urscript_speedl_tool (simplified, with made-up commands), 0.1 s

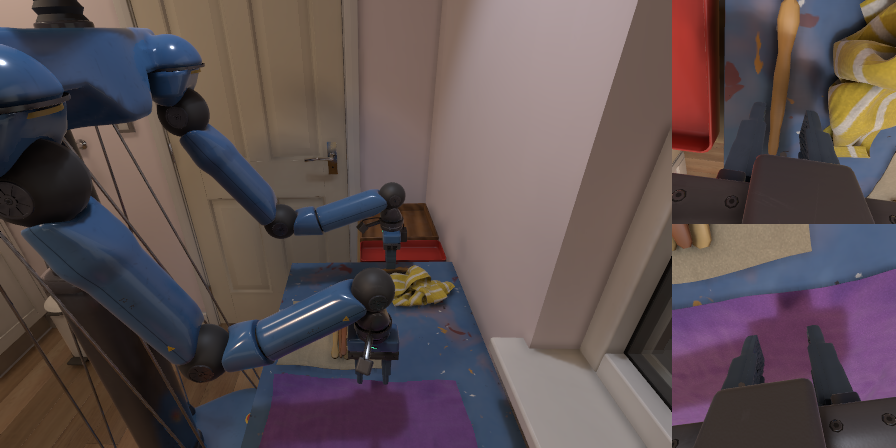R 46 620 478, 0 100 0, 100 0 -7, 40. L 139 638 897, 1 100 0, -7 0 -100, 32. Base. Camera 1504, -2 48 87, 100 5 0

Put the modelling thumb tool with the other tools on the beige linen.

right: speedl(in_tool([0.000, 0.000, 0.000, 0.00, 0.00, 0.00]), a=5)
right: rq_move(145)
left: speedl(in_tool([0.015, -0.008, 0.004, 0.02, -0.01, -0.06]), a=5)
left: rq_move(167)
set_base([0.000, 0.000, 0.00])
